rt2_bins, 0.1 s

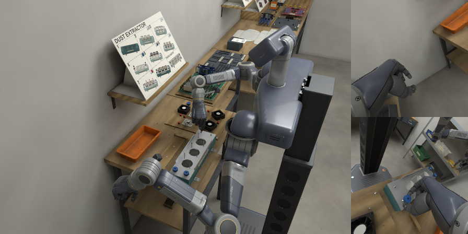R 364 -128 87, 0 0 -100, -49 87 0, 10, tips 16 28 124, 15 63 125, 7 45 63, -10 43 56, -22 42 51. L 418 465 153, -1 0 -100, -100 1 1, 11, tips 15 -29 125, 15 -65 126, 7 -44 74, -10 -40 66, -21 -39 60. Base. Camera -69 1030 1064, 36 -72 -59, -90 -45 -1

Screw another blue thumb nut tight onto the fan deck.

0 128 128 127 128 129 128 255 128 128 128 128 128 128 128 128 128 128 128 128 128 128 128 128 128 128 128 128 128 228 128 128 128 128 128 128 128 128 128 128 128 128 128 128 128 128 128 128
